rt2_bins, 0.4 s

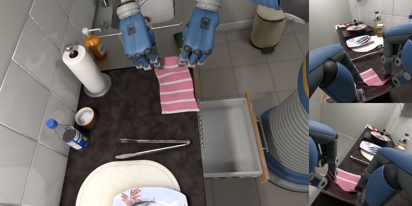R 784 -93 1037, -23 13 -96, 4 99 12, 0, tips 24 51 196, 33 74 198, 11 73 100, -19 69 89. L 679 -92 1034, 39 7 -92, -6 -99 -10, 0, tips 23 -52 196, 33 -74 197, 11 -72 101, -19 -69 90. Camera 645 490 1774, 18 -48 -86, -98 0 -20

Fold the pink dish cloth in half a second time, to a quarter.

0 127 127 128 127 128 128 255 126 114 133 126 142 135 128 128 127 128 129 127 127 127 128 128 128 128 255 127 140 132 126 117 134 128 128 127 128 127 127
